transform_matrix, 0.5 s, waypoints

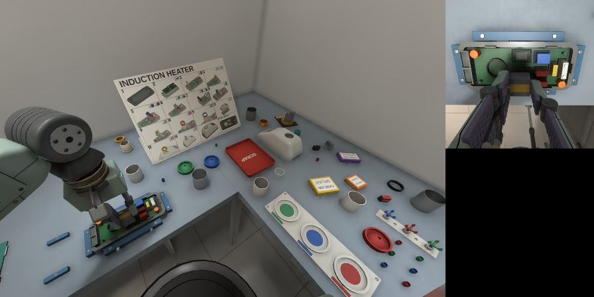R 492 141 73, 0 0 -100, 26 -97 0, 28. Base. Camera 234 -27 467, 69 -24 -68, -32 -95 0
matrix: 0.965 0.261 0.001 0.492 0.261 -0.965 -0.003 0.141 0.000 0.003 -1.000 0.073; gripper: 0.028
base: 0.000 0.000 0.000

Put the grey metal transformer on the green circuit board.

matrix: 0.965 0.261 0.002 0.493 0.261 -0.965 -0.002 0.140 0.002 0.003 -1.000 0.068; gripper: 0.024
